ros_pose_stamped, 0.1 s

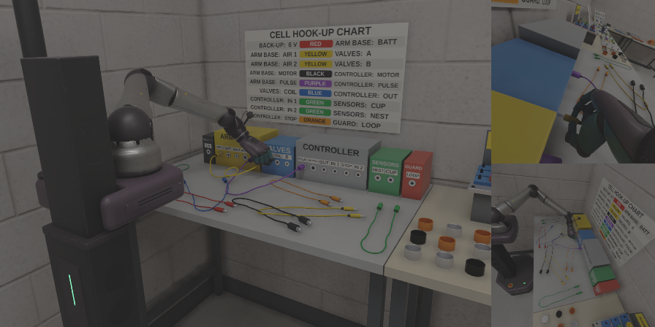R 669 -15 45, 31 -4 -95, -11 -99 0, 1, tips 18 35 106, 19 56 108, 7 45 63, -10 43 56, -22 42 51. Base. Camera -580 -785 509, 79 54 -29, 56 -83 -4
pose: {position: {x: 0.6690, y: -0.0153, z: 0.0455}, orientation: {x: 0.986, y: -0.055, z: 0.159, w: 0.011}}
gripper: {position: 0.0008}
thumb: {thumb_x: 0.0175, thumb_y: 0.0347, thumb_z: 0.1058}
index: {index_x: 0.0192, index_y: 0.0557, index_z: 0.1082}
middle: {middle_x: 0.0066, middle_y: 0.0454, middle_z: 0.0626}
ring: {ring_x: -0.0097, ring_y: 0.0429, ring_z: 0.0560}
little: {little_x: -0.0217, little_y: 0.0417, little_z: 0.0509}
base: {forward: 0.0000, left: 0.0000, turn_left: 0.000}

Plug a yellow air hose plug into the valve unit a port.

pose: {position: {x: 0.6725, y: -0.0137, z: 0.0464}, orientation: {x: 0.986, y: -0.052, z: 0.160, w: 0.010}}
gripper: {position: 0.0000}
thumb: {thumb_x: 0.0208, thumb_y: 0.0521, thumb_z: 0.0963}
index: {index_x: 0.0223, index_y: 0.0382, index_z: 0.0958}
middle: {middle_x: 0.0065, middle_y: 0.0454, middle_z: 0.0618}
ring: {ring_x: -0.0101, ring_y: 0.0434, ring_z: 0.0556}
little: {little_x: -0.0221, little_y: 0.0415, little_z: 0.0510}
base: {forward: 0.0001, left: 0.0000, turn_left: 0.000}
